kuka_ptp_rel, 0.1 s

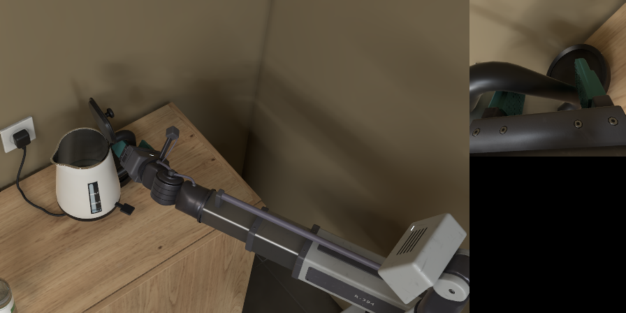R joints -26 99 99 -62 -34 -76, 764 250 154, 96 -8 -26, -23 -77 -59, 64. Torso joints 533. Camera -214 861 1695, 42 -42 -80, -61 -79 9

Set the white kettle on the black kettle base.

PTP_REL {A1 1.56, A2 3.0, A3 3.0, A4 0.84, A5 0.85, A6 -0.99}
GRIP(53.6)
